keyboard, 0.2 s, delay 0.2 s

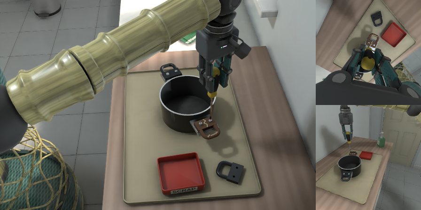R 107 596 636, 1 100 0, -90 0 -44, 27. Camera 836, -4 73 68, 100 5 0

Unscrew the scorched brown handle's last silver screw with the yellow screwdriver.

> d1 s1 e23 x9
